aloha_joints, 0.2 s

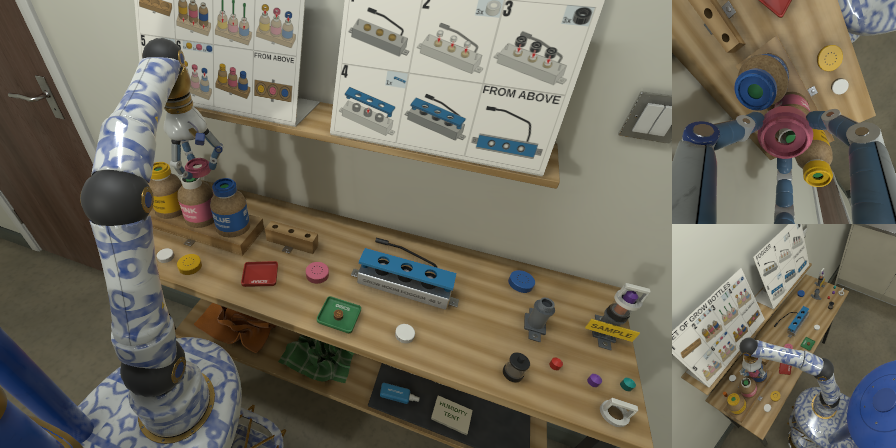R joints -10 10 13 68 -4 100 -96, 448 135 233, 5 -1 -100, -47 88 -3, 50, tips 0 -32 146, 29 18 146, -29 17 146. Torso joints 313. Base. Camera -172 -458 747, 70 27 -66, 36 -93 0
[-0.170, 0.174, 0.223, 1.182, -0.065, 1.750, -1.683, 0.35, 0.000, -0.032, 0.146, 0.029, 0.018, 0.146, -0.029, 0.017, 0.146, 0.313, 0.000, 0.000, 0.000]

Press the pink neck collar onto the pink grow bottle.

[-0.246, 0.274, 0.261, 1.056, -0.084, 1.800, -1.608, 0.25, 0.000, -0.002, 0.133, -0.010, -0.004, 0.123, 0.009, -0.003, 0.123, 0.313, 0.000, 0.000, 0.000]
